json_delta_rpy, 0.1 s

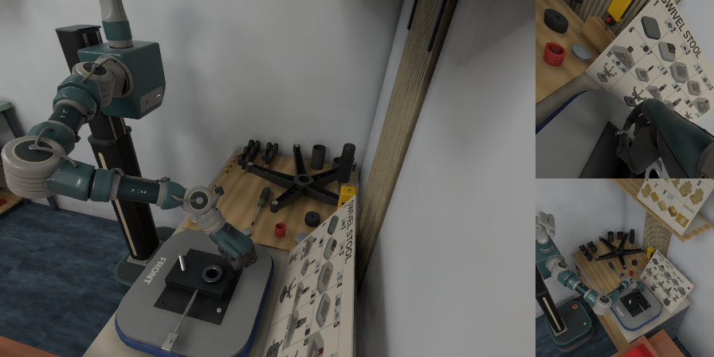R 550 -366 789, 1 -14 -99, 100 0 1, 0, tips 18 37 106, 18 57 107, 7 44 64, -10 42 57, -22 42 52. Base. Camera 741 -842 1429, -20 80 -57, 97 25 2

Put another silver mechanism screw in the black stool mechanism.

{"arm": {"position": {"x": -0.1, "y": -0.2, "z": -1.2}}}
